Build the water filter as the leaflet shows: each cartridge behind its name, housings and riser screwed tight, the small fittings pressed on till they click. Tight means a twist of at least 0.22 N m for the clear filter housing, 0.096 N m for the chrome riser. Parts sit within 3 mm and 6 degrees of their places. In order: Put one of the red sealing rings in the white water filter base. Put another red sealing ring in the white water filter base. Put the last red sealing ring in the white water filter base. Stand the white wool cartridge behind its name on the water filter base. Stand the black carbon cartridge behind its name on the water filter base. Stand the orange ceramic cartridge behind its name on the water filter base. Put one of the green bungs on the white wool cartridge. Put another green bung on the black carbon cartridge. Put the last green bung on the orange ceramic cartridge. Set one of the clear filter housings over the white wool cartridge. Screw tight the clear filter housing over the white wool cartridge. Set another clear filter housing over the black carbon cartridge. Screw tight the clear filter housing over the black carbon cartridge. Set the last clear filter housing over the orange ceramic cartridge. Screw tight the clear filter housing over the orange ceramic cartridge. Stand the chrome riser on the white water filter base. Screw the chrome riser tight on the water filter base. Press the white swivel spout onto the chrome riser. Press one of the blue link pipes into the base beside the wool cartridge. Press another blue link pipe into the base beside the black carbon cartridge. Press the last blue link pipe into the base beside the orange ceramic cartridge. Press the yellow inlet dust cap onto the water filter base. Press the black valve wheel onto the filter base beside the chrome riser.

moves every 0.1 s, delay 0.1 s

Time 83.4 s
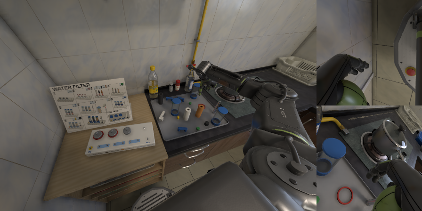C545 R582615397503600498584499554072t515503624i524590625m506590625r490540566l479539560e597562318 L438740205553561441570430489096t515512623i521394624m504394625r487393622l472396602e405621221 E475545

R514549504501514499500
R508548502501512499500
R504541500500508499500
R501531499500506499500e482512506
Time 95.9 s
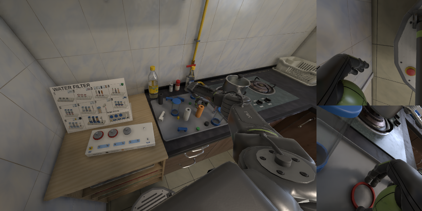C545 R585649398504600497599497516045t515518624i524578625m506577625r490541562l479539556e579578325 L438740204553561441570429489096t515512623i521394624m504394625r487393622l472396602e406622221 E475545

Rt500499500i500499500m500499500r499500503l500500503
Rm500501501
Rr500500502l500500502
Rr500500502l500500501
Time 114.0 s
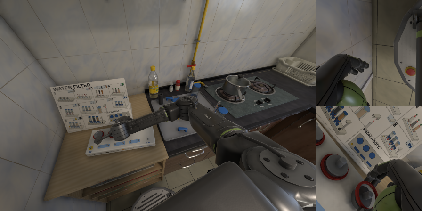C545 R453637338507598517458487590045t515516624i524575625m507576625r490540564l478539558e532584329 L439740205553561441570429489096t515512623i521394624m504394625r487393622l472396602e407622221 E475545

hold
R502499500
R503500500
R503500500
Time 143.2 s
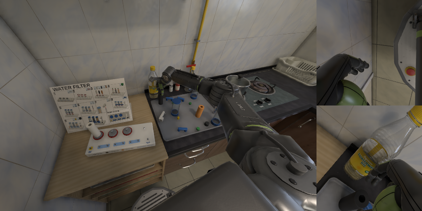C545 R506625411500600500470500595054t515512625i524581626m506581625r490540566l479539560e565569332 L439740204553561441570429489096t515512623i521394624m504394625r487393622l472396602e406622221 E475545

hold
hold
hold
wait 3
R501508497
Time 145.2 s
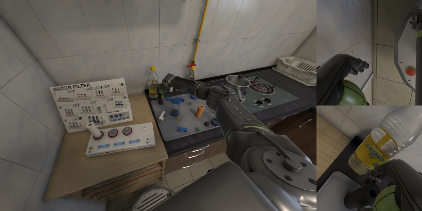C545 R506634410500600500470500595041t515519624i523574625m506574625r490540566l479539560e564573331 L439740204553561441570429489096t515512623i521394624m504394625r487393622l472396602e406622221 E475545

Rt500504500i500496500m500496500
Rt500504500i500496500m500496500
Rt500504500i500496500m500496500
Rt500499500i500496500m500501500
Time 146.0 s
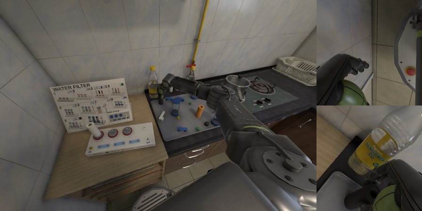C545 R506634410500600500470500595030t515525624i523568625m506570625r490541565l479539558e564573331 L439740204553561441570429489096t515512623i521394624m504394625r487393622l472396602e406622221 E475545

R500493498t501516496i499492498m500490497r500500497
R499483498r500500497l501501497
R495476494501499500500r500500497
R487475486500498500500t501517496r500500497l500500498
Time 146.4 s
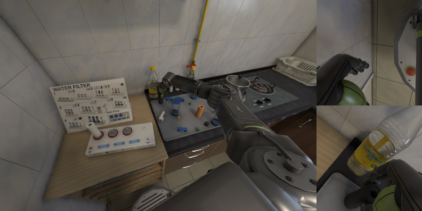C545 R505628409500600501469499595028t515525624i523567625m506570625r490540561l479540555e566571331 L439740204553561441570429489096t515512623i521394624m504394625r487393622l472396602e406622221 E475545

R478476476500498500500t501518495i499492498m500490497r500501497l500500498
R469478467500497500500l500500498
R465481462500497500500r500501498l500501498e495491503
R463485461500497499500
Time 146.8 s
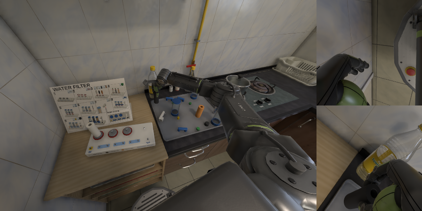C545 R493619397500600501466499594028t515525624i523567625m506570625r490541558l479540552e566568332 L439740204553561441570429489096t515512623i521394624m504394625r487393622l472396602e406622221 E475545

R462486460500497499500
R463487460499497500500t500518495r499501499l500501499
R463486460499497500500
R463486460500497500500
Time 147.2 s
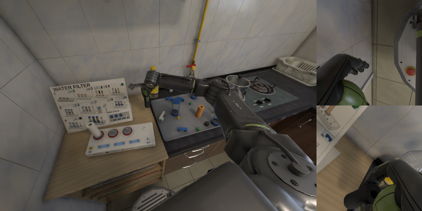C545 R477614380500600500462500592028t515526624i523567625m506570625r490542556l478541551e559567334 L439740204553561441570429489096t515512623i521394624m504394625r487393622l472396602e406622221 E475545

R463486459500496500500e476495503
R463487460500496500500e472492503
R463487460500496500500
R463487460499496500500
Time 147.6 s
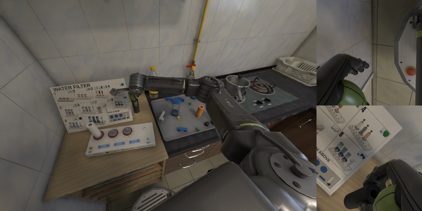C545 R461609363500600501457499590028t515526624i523567625m506570625r490542556l478542551e548564335 L439740204553561441570429489096t515512623i521394624m504394625r487393622l472396602e407622221 E475545

R464486460499496500500
R464487460500496500500
R463489460500497500500e460495494
R463493460500497500500e460494492
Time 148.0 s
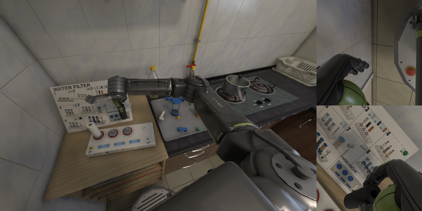C545 R447605349500600500452500588028t515526624i523567625m506570625r490542556l478542551e536564334 L439740204553561441570429489096t515512623i521394624m504394625r487393622l472396602e407622221 E475545

R467502463500497500500e466498491
R474513470500497500500
R483519480500497500500
R492522489500497501500
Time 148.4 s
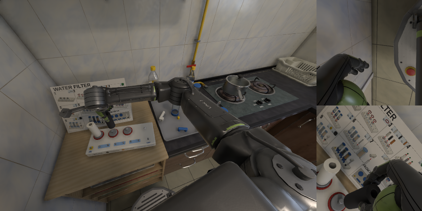C545 R433609334501600500448500585028t515526624i523567625m506570625r490542556l478542551e520564330 L439740205553561441570429489096t515512623i521394624m504394625r487393622l472396602e407622221 E475545

R499517496
R501507499
hold
hold
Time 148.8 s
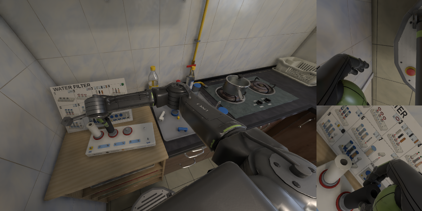C545 R432614333500600500447500585028t515526624i523567625m506570625r490542556l478542551e519567329 L439740204553561441570429489096t515512623i521394624m504394625r487393622l472396602e407622221 E475545

hold
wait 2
R503499500
hold
hold
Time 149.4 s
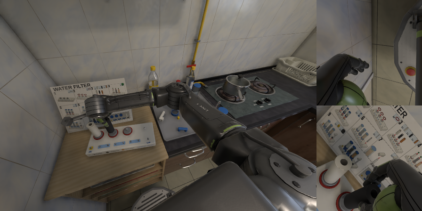C545 R432614333500600500447500585028t515526624i523567625m506570625r490542556l478542551e520567330 L439740204553561441570429489096t515512623i521394624m504394625r487393622l472396602e407622221 E475545

hold
R501499500501500499500
hold
R500500500502500499500
R500501500502500499500
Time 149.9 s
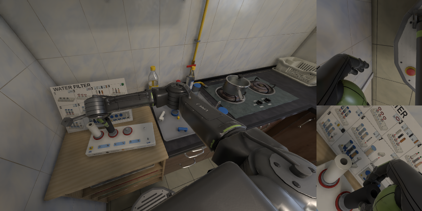C545 R432614334501600501447500585028t515526624i523567625m506570625r490542556l478542551e519567329 L439740204553561441570429489096t515512623i521394624m504394625r487393622l472396602e407622221 E475545

R500501500
R501502500501500499500
R501504499
R501504499m500489496r500501499
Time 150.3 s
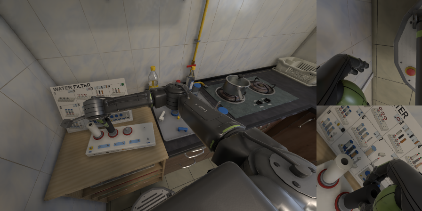C545 R431615334503600503447499585028t515526624i523567625m506570625r490542556l478542551e518568329 L439740204553561441570429489096t515512623i521394624m504394625r487393622l472396602e407622221 E475545

R501504499
R502505500
R502505499
R501504499
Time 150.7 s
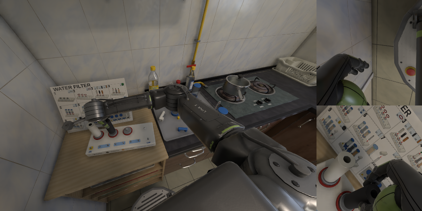C545 R432618334503600503447499585028t515525624i523567625m506570625r490543556l478542551e518569329 L439740204553561441570429489096t515512623i521394624m504394625r487393622l472396602e407622221 E475545

R501504499
R501504500
R502503500
hold
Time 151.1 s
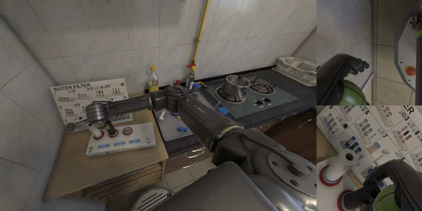C545 R431620334503600503447499585028t515525624i523567625m506570625r490543556l478542551e518570328 L439740204553561441570429489096t515512623i521394624m504394625r487393622l472396602e407622221 E475545

hold
R501500499
hold
Rt501509498i500496499m500494498
Rt501500500i500500501m500499500
Rt500498500i500502500m500502500
Rt500496500i500504500m500504500
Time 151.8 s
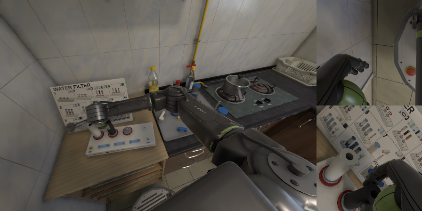C545 R431620334503600503447499585031t515524624i524568625m507571625r490543556l478542551e518571328 L439740205553561441570429489096t515512623i521394624m504394625r487393622l472396602e407622221 E475545

Rt500490500i500511500m500510500r500499502l500499501
Rt500490500i500511500m500510500r500498506l500498505
Rm500506500r500499504l500499504
Rm500501500l501498504
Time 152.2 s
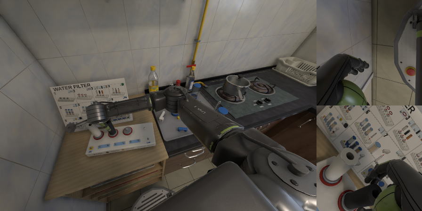C545 R431621334503600503447499585052t515514624i524580625m507581625r490541560l478540555e518571328 L439740205553561441570429489096t515512623i521394624m504394625r487393622l472396602e407622221 E475545

Ri500501500r500498503l501499504
Rr500498504l501500504
hold
Rr500500502
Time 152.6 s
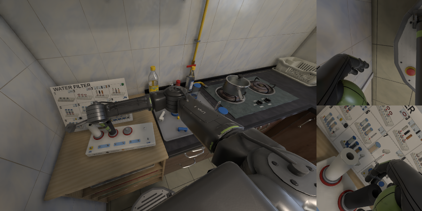C545 R431621334503600503447499585053t515513624i524580625m507581625r490539564l479539559e518571328 L439740205553561441570429489096t515512623i521394624m504394625r487393622l472396602e407622221 E475545

R501492500l500500501
R501480500r500501501
R503473500500499500500r500501501e500485503
R506472500500497500500e505483505
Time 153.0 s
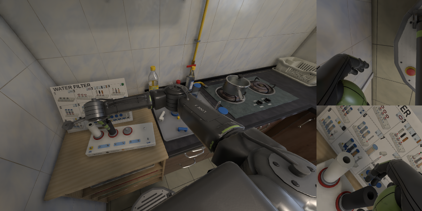C545 R431615334503600503447499585053t515513624i524580625m507581625r490540565l479539560e518569329 L439740204553561441570429489096t515512623i521394624m504394625r487393622l472396602e407622221 E475545

R514477503500495500500
R527483508499492500500
R540489512499491500500
R549494514499491500500
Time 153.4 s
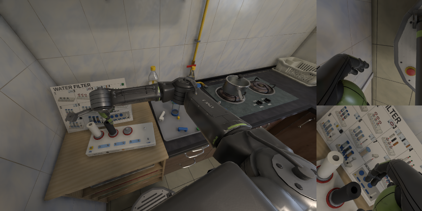C545 R442606337502600503438499578053t515513624i524580625m507581625r490540566l479539560e531563334 L439740205553561441570429489096t515512623i521394624m504394625r487393622l472396602e407622221 E475545

R553499515499491500500e560500508
R554501516499490500500e563499503
R554501516499489501500e566497498
R554501516499488501500e565498492
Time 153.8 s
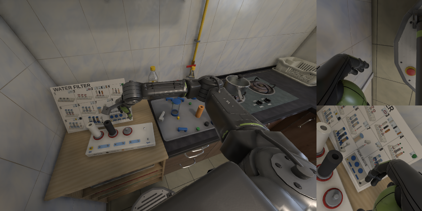C545 R464607343501600504427498568053t515513624i524580625m507581625r490540566l479539560e557563335 L439740204553561441570429489096t515512623i521394624m504394625r487393622l472396602e407622221 E475545

R554501515499487500500
R554500516499486500500
R554503516499486500500
R553502516499486500500
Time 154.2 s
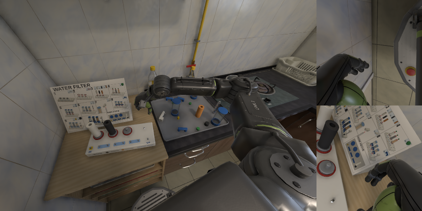C545 R487608350500600503414499552053t515513624i524580625m507581625r490540566l479539560e583562327 L438740204553561441570429489096t515512623i521394624m504394625r487393622l472396602e406622221 E475545

R553501516499486500500
R553501516499485500500
R554502515499485500500
R553501515500485500500
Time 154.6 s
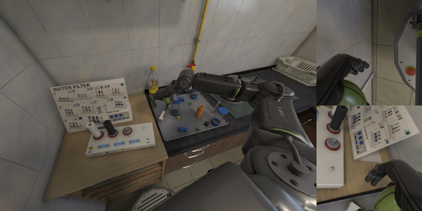C545 R507608356500600502406499535053t515513624i524580625m507581625r490540566l479539560e596561318 L438740204553561441570429489096t515512623i521394624m504394625r487393622l472396602e406622221 E475545

R553502515500485500500
R553501515499485500500
R553502515499486499500
R553501515500486499500e507496493
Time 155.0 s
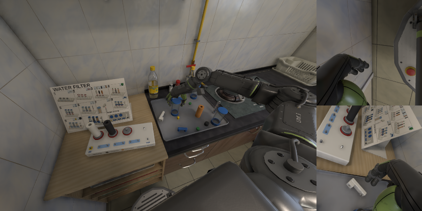C545 R533610364500600501401499512053t515513624i524580625m507581625r490540566l479539560e607560309 L438740205553561441570429489096t515512623i521394624m504394625r487393622l472396602e406622221 E475545

R553502515500486500500e504496496
R553501515500487500500
R552504515500488499500
R551507515500488499500
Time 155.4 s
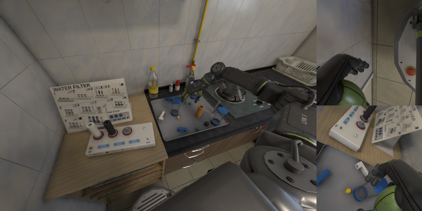C545 R553611369499600501400499494053t515513624i524580625m507581625r490540566l479539560e608559307 L438740205553561441570430489096t515512623i521394624m504394625r487393622l472396602e406622221 E475545

R547513513499488499500
R541520511500488499500
R529525508500489498500
R516525504500491498500
